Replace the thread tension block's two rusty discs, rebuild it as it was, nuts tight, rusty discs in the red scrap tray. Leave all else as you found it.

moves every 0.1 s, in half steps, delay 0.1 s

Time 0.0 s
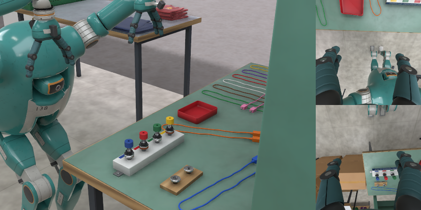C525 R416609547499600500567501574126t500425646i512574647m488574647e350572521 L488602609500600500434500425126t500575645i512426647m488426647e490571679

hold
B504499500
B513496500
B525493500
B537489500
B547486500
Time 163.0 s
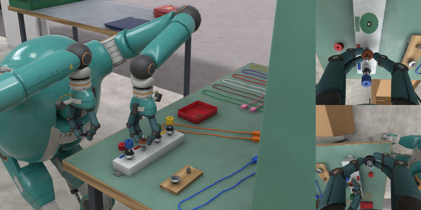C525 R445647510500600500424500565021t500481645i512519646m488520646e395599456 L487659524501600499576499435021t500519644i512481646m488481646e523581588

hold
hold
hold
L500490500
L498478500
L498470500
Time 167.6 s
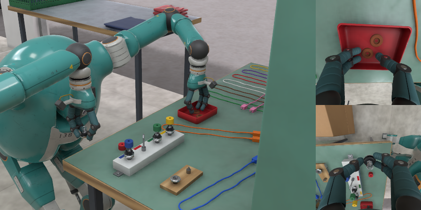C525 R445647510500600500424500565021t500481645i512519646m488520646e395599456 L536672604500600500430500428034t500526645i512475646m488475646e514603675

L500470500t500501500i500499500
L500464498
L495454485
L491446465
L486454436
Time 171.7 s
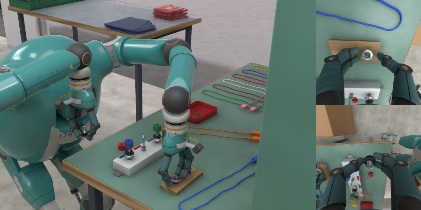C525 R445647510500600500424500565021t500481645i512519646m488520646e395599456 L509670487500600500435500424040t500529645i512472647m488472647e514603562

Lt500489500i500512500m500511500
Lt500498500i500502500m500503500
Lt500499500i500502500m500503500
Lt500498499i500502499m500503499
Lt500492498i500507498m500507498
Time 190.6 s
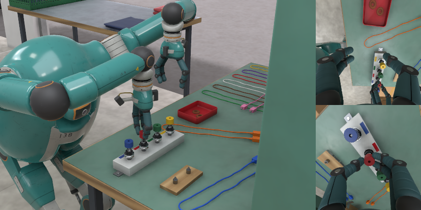C525 R487654524501600500477500597016t500484645i512517646m488516647e433603473 L511634580500600500576500435069t500544645i512457647m488458647e526589652

R498502498502610500500e494480501
R498502500502610502500t500507497i500494498m500494498
R496500501500610502500
R498500500500610500500t500506498m500495498
R498500502500608500500e497480505
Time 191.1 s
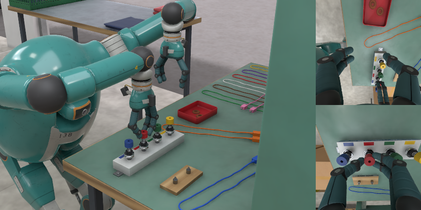C525 R486654524500600500563500577016t500484645i512517647m488516647e432599473 L511634580500600500576500435069t500544645i512457647m488458647e526589652

R498500502502608500500t500507498m500494498
R498502502502610500500
R498502502502610500500e498476509
R500500502500610500500
R500500502500610500500
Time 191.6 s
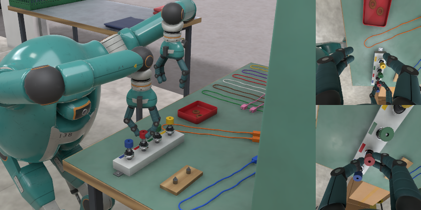C525 R486654525500600500599500487016t500484645i512517647m488516647e430594474 L511634579500600500576500435069t500544645i512457647m488458647e526589652

R500502502502610500500
R500502502502610500500e498480509
R500500502502610502500t500506498i500494498m500495499
R502500502502610502500
R502502502500610500500t500504499i500496499m500496499e496474511
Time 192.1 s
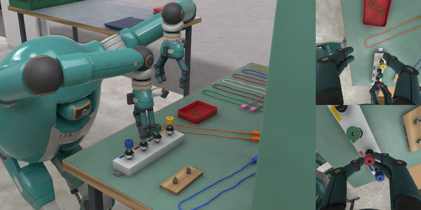C525 R487654525500600500530500405016t500484645i512517647m488516647e430588477 L511634580500600500576500435069t500544645i512457647m488458647e526589652

R502502502500608500500t500501499i500498499m500499499
R502500502500602500500t500499500i500501500m500501500
R500502500500564500500t500498500i500502500m500502500
Rt500497500i500503500m500503500
R500500500500504500500t500496500i500504500m500504500
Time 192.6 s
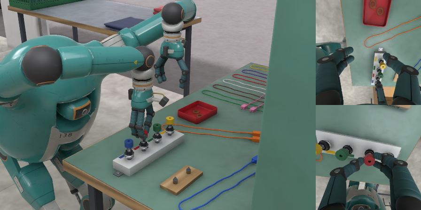C525 R487654525500600500455500411019t500482645i512519647m488518647e429583479 L511634579500600500576500435069t500544645i512457647m488458647e526589652

Rt500495500i500505500m500505500
Ri500503500
R500500500500492500500t500497500i500501500
R500500500500454500500e499506496
R498500500500412500500
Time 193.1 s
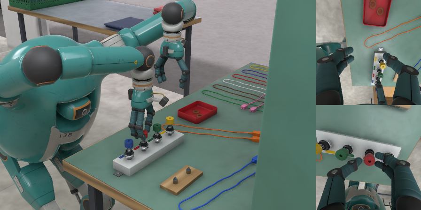C525 R487654525500600500459500409030t500476645i512523647m488523647e429583479 L511634580500600500576500435069t500544645i512457647m488458647e526589652

R498500500500394500500
R498500498500392500500e502520489
R498500498500390500500
R498500498500390498500
R498500498498388500500e502520491
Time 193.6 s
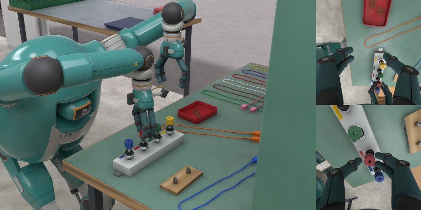C525 R486654525500600500553500415030t500476645i512523647m488523647e430589476 L511634580500600500576500435069t500544645i512457647m488458647e526589652

R499500496498390500500
R500500498500390500500
R500500498500390500500e501516494
R500500498498390500500
R500498498498390500500
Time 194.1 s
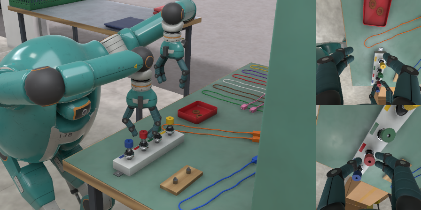C525 R486654525500600500600500502030t500476645i512523647m488523647e431594474 L511634579500600500576500435069t500544645i512457647m488458647e526589652

R502500498500390500500
R502500498500390500500e501514496
R502500500500390500500
R502498500498390498500
R502500500498390498500
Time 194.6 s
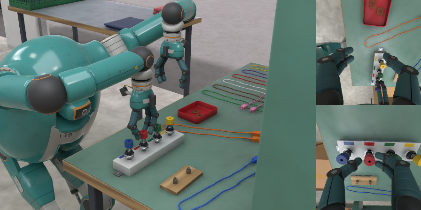C525 R486654524500600500550500586030t500476645i512523647m488523647e432599473 L511634580500600500576500435069t500544645i512457647m488458647e526589652

R502500500500390500500e506514501
R502500500500390500500
R502500500498390500500
R502500500498390500500e504510501
R502500502500390500500
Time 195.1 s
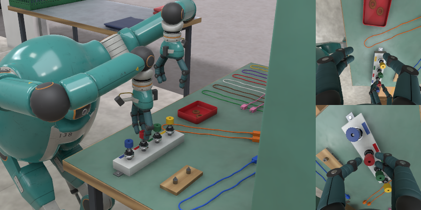C525 R487654524500600500452500588030t500476645i512523647m488523647e433604473 L511634579500600500576500435069t500544645i512457647m488458647e526589652

R500500502500388500500
R500500502498390498500
R500500502498390498500e502508500
R500500502498390500500t500504500i500496500m500495500
R500500502500390500500t500505500i500495500
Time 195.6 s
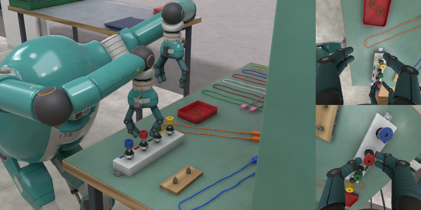C525 R487654525500600500401500515030t500476645i512523647m488523647e434607473 L511634579500600500576500435069t500544645i512457647m488458647e526589652

R500500502500396500500t500505500i500495500m500495500e502510500
R500500502498434500500t500505500i500495500m500495500
Rt500504499i500497499m500496499
R500500500t500508497i500494498m500493498
Rt500510496i500493497m500491497
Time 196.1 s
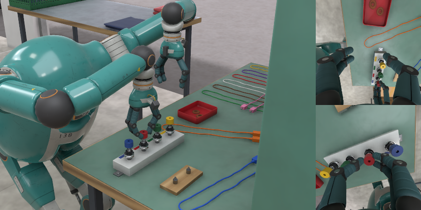C525 R487654525500600500415500447018t500482645i512517647m488518647e435609474 L511634580500600500576500435069t500544645i512457647m488458647e526590652

R500500500502508500500t500509497m500492497
R500500498502546500500t500510497i500493498m500491497
R500500498500586500500
R500500498500606500500e496486499
R500500498500610500500t500510496
